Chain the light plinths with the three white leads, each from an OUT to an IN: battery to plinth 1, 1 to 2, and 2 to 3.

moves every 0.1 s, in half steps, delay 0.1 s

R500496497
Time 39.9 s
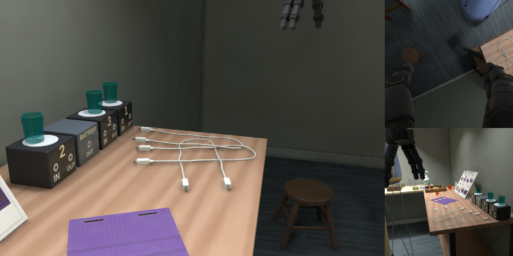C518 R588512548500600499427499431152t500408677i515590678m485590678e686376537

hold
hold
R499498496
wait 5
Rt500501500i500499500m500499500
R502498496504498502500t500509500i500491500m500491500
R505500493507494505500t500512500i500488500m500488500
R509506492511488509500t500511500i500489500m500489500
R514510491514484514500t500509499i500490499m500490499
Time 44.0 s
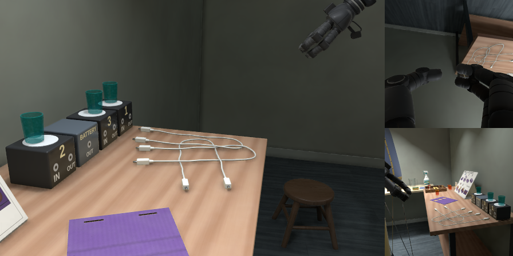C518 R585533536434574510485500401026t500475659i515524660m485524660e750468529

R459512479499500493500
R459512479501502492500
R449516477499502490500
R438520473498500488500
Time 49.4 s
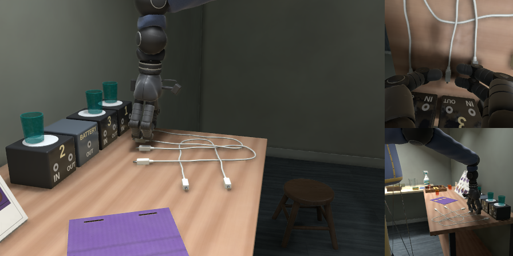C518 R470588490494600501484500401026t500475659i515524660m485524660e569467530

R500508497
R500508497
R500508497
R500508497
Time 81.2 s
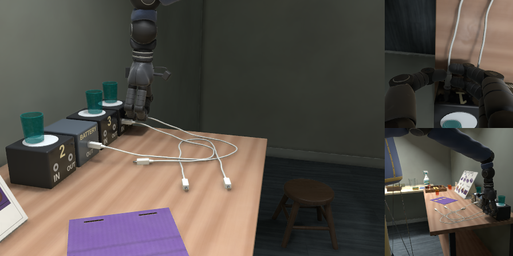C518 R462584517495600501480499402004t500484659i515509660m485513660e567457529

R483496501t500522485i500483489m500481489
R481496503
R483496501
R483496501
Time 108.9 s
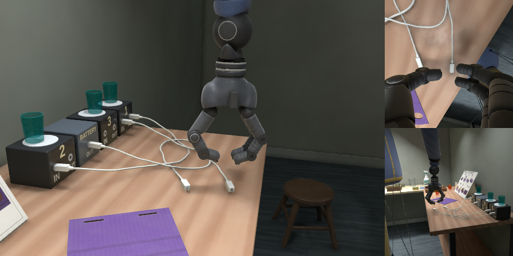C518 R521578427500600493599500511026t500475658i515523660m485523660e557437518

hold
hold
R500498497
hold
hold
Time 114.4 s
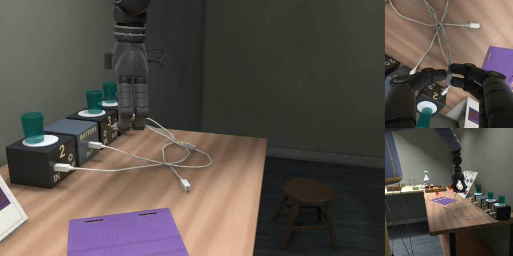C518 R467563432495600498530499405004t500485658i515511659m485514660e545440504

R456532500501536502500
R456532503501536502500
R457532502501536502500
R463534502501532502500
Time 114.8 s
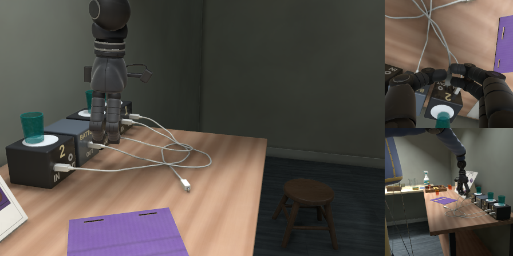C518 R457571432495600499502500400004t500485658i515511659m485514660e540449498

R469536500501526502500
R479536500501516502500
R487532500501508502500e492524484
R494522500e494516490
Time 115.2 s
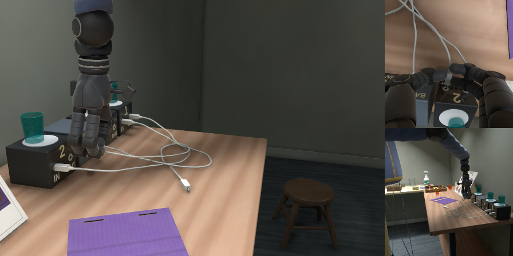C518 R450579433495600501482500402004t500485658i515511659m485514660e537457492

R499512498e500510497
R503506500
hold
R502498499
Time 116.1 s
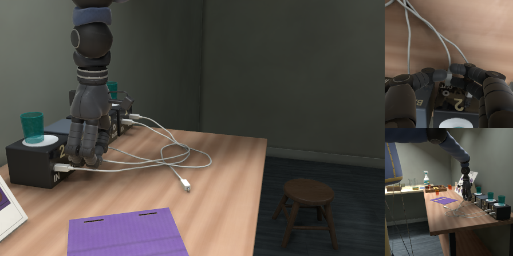C518 R449583433495600501481500402004t500485658i515511659m485514660e536459491

R488498502500496500500
R485500504500496500500
R484500506
R484498503
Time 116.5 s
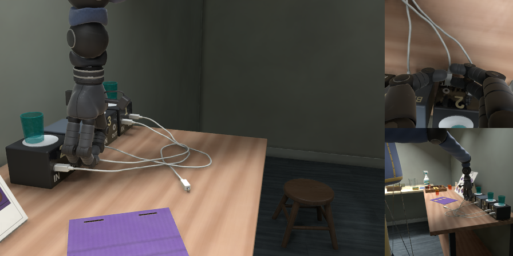C518 R446583434495600501483500402004t500485658i515511659m485513660e535459490

R487498500
R490498501
R490498501
R488496502
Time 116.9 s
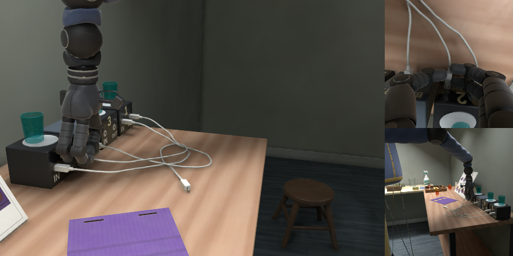C518 R443584435495600501483500401004t500485658i515510659m485513660e534460488

R484496503
R483496504
R481496503
R484498503
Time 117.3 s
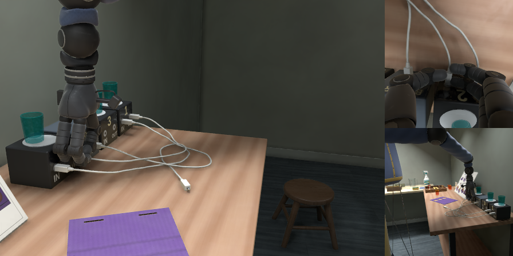C518 R442583435495600501483500401004t500485658i515510659m485514660e533460486

hold
R485496504
hold
hold
R493496501
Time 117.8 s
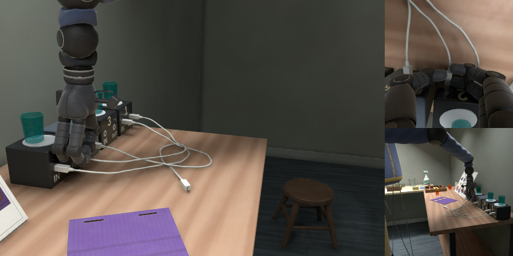C518 R441584435495600501483500401004t500485658i515511659m485513660e533460486

R500498500
R504498499
R506498498
hold
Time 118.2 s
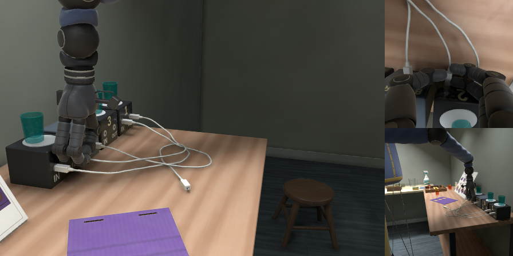C518 R441584435494600501483500402004t500485658i515510659m485513660e534460487

hold
R506498498500498500500t500519488i500486492m500483491
Rt500510493i500495496m500492495
Rt500499499i500504500m500501499
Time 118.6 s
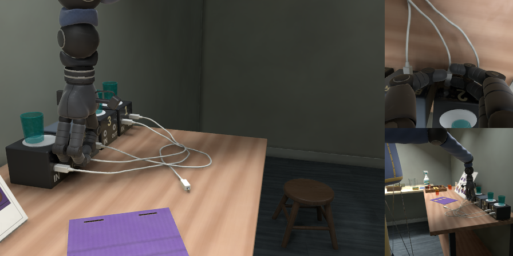C518 R442584435495600501483500401004t500485658i515510659m485513660e534460487

Rt500495500i500508501m500505500
Rt500494500i500508501m500505500
R503496497m500505500
Rt500498500m500505500
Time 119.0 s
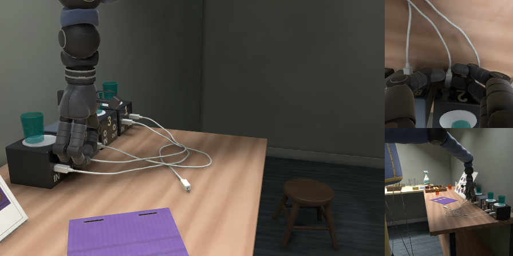C518 R442584435495600501483500401014t500480658i515518660m485516660e534460487

Ri500501500
Rt500501500m500505501
Ri500499500
R503494497m500505502
R503488497
R505480496m500503502
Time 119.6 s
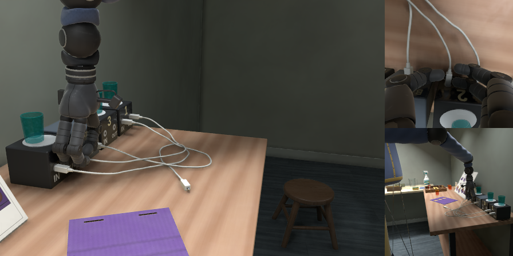C518 R442583435495600500483499401017t500480658i515519660m485519659e534460488

R510472497502496499500m500499500
R516464497500490500500t500495500i500505500m500502499
R522460495500484500500m500502499e507464515
R527464495500476500500m500502500e510464518
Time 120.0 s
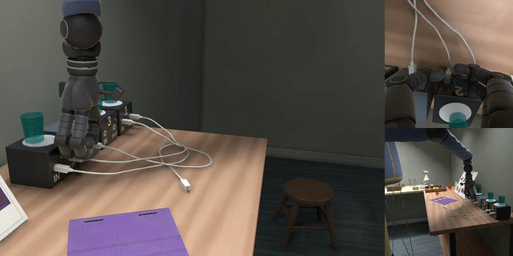C518 R444578435495600501487500401018t500479658i515519660m485522660e535456489

R532468494500468500500
R535472495499464498500
R535472492499462498500
R533472493500464500500
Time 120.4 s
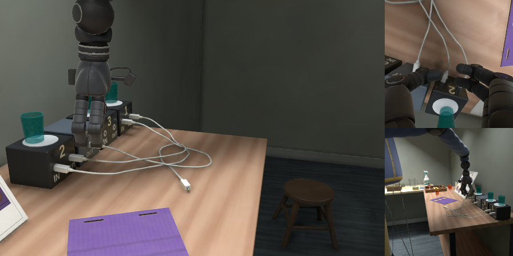C518 R451571434494600499509500400026t500475658i515523660m485524660e538448494

R533472493500464500500
R536472493500462497500
R535472495500462497500
R535476492499464498500
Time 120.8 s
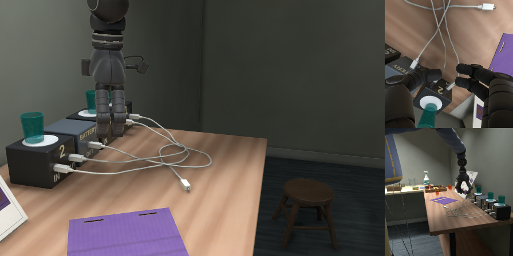C518 R458565432494600498537500407026t500475658i515523660m485524660e541441499

R535478492500464500500e514466514
R535482492500462500500
R536488493499462498500
R535496492499464498500
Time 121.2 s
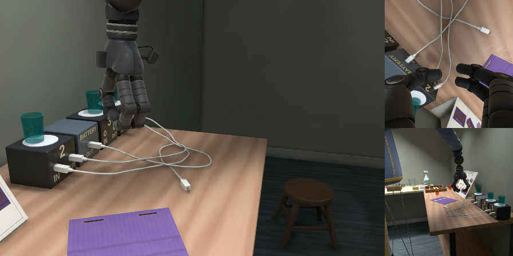C518 R465561431495600497562500422026t500475658i515523660m485524660e544433502

R535502492500464500500
R535506492500462500500
R535510495499462498500
R535516495499464498500
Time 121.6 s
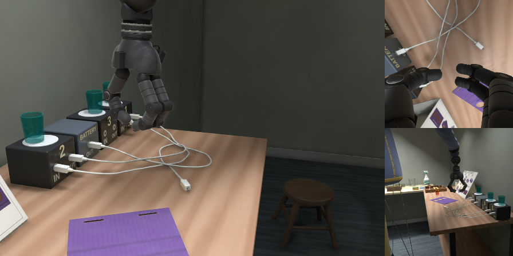C518 R473561430496600495582500442026t500475658i515523660m485524660e546431504

R535522495500464500500
R535524492500462500500
R533524493500462500500e501498502
R533522493500462500500
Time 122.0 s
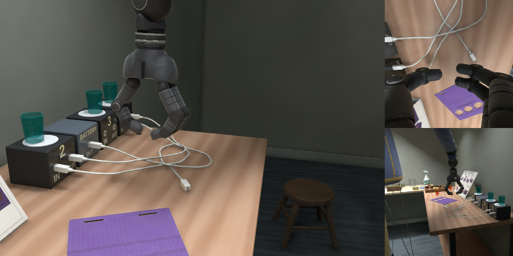C518 R481566429498600494595500468026t500475658i515523660m485524660e548430506

R533522493502464499500
R535524495500464497500
R533522493499462498500
R535522495500462500500
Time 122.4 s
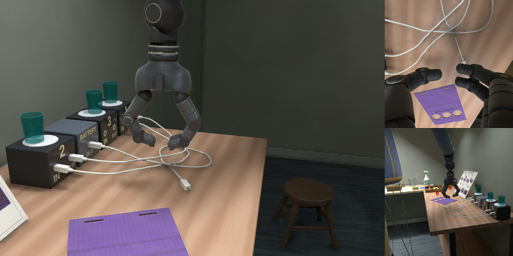C518 R488572428500600493600500495026t500475658i515523660m485524660e547430506

R535522495500464500500
R532522494500466500500
R529520494500468500500
R522514495500476500500e497500497
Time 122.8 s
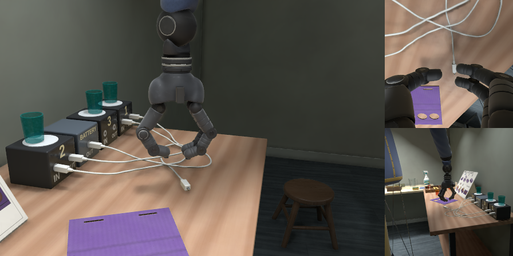C518 R495577427502600493597500523026t500475658i515523660m485524660e547430505

R515508496500484500500e496498493
R507504496500492500500
hold
hold
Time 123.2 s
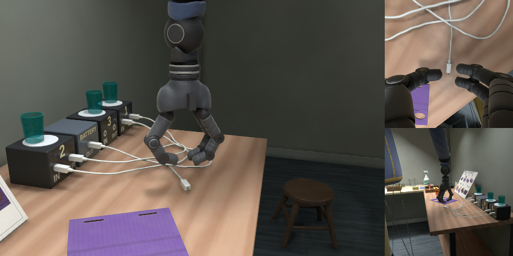C518 R499580426502600493593500536026t500475658i515523660m485524660e547430504

hold
hold
R500506497
R502518499502498499500t500503500i500497500m500497500
R502534499t500505499i500497499m500497499
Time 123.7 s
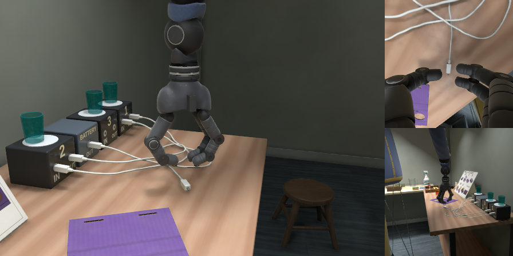C518 R499581427502600493593500536026t500475658i515523660m485524660e547430505

R500544497t500503500i500498500m500497500
R500544497t500504499i500497499m500497499
R499534498t500501501i500497500m500497500
R502522499t500503501i500496501m500495501
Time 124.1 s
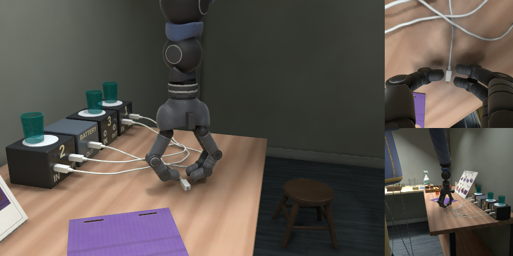C518 R499590427503600494593499537018t500480658i515520659m485520660e545437503

R502510499t500503501i500496501m500496501
Rt500504500i500496500m500495500
Rt500504500i500495500m500494500
Rt500504500i500495500
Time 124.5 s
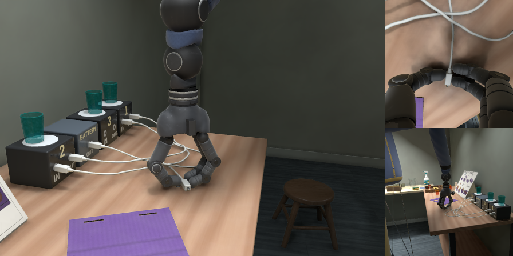C518 R499592427503600494593500537010t500483659i515516660m485515660e544439503

Rt500498500i500495500m500500499
Rt500504497i500496498m500495497
Rt500513492i500490494m500488493
Rt500520487i500485490m500482490
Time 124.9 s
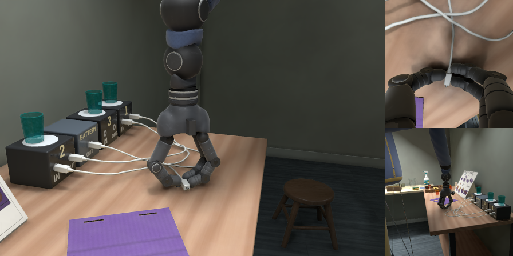C518 R499592427503600494593500537007t500483658i515512660m485514660e544439503

Rt500521487i500484490m500481490
hold
hold
R500490497t500521486i500484491m500481489
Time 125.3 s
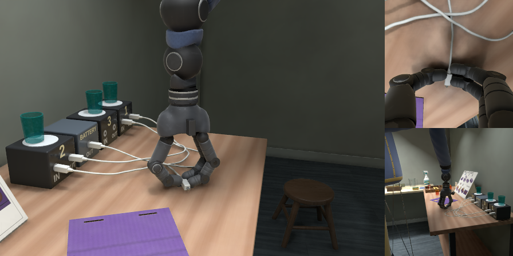C518 R499592427503600494593500537005t500485658i515511659m485513660e544439503

R499480498
R498468501500502500500
R497456503500506500500e509470508
R494452508500512500500e513470513
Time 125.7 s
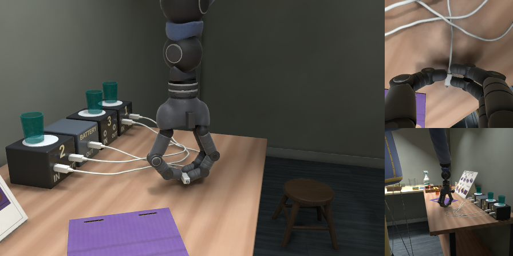C518 R498588427503600494593500536004t500485658i515511659m485513660e545437504

R487454513500520500500e516476516
R483462520500530500500e519488523
R478466526500536500500e519494523
R478472526500538500500e518496521
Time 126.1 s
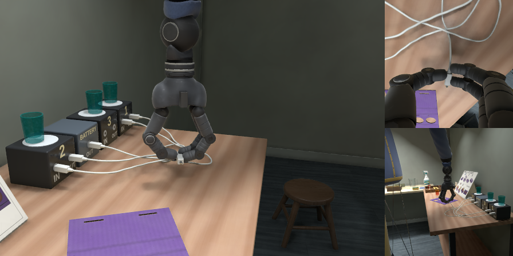C518 R495578431501600493598500518004t500485659i515511659m485513660e548431507

R478472526500538500500
R478470526500538500500
R478470526500538500500
R476472528502538499500
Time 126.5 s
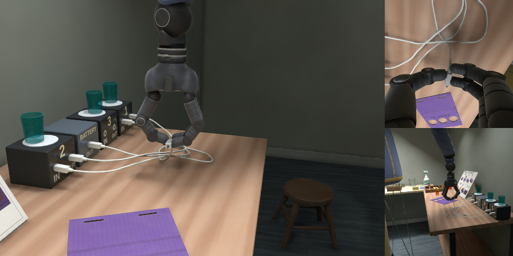C518 R490572437500600493599500489004t500485659i515511659m485513660e552430512

R476472528503538500500
R478472526501538502500
R478472526500538500500
R476472528500538500500
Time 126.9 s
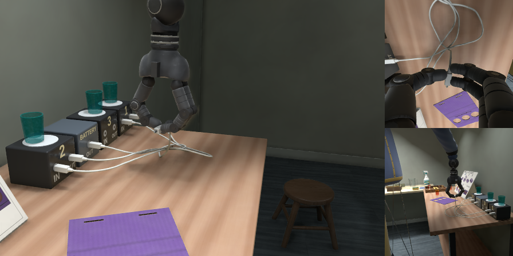C518 R485566444498600494592500461004t500485659i515511659m485513660e556429515

R476472525501538502500e508492506
R478476526503538500500e505498506
R476480528502538499500e505502506
R473488527500538500500
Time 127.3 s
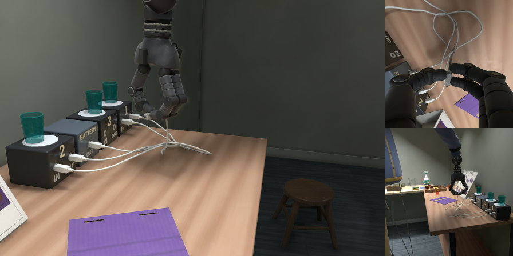C518 R480561450496600495577500436004t500485659i515511659m485513660e558428518

R473494530501538502500
R473500530503538500500
R473506527502538499500
R474512525500538500500
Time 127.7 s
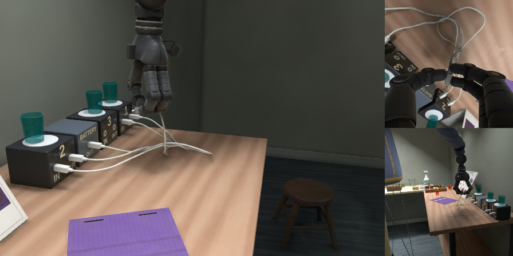C518 R474561458496600497555500416004t500485659i515511659m485513660e559431519

R475518526501538502500
R476524528501538502500
R476526528501538502500
R476528528503538500500e491532495
